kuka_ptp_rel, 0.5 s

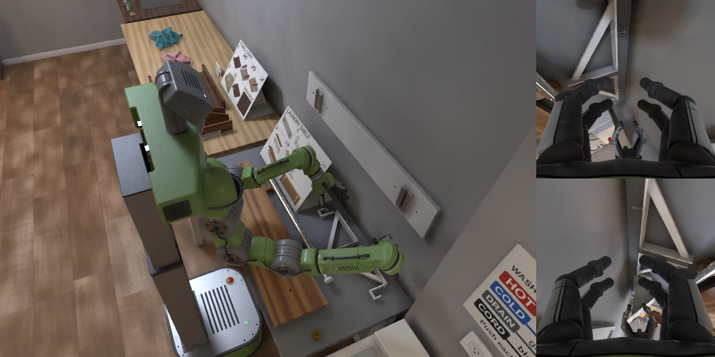R joints 32 10 56 47 88 -130 -157, 602 -338 986, 40 50 -77, -89 4 -44, 38, tips 18 -27 147, 18 27 147, -18 27 147, -18 -27 147. L joints -27 0 49 76 44 -105 -122, 572 -103 990, 45 -44 -78, 87 3 49, 38, tips 18 27 147, 18 -27 146, -18 -27 146, -18 27 146. Torso joints 709. Base. Camera -50 -851 2144, 27 62 -74, 92 -39 0

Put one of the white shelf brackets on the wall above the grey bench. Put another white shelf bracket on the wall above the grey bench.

R: PTP_REL {A1 -1.26, A2 2.37, A3 -1.86, A4 -2.49, A5 -1.44, A6 -0.08, A7 1.00}
R: GRIP(38.1)
L: PTP_REL {A1 0.56, A2 3.52, A3 -1.27, A4 -4.69, A5 1.83, A6 -0.51, A7 0.70}
L: GRIP(37.7)
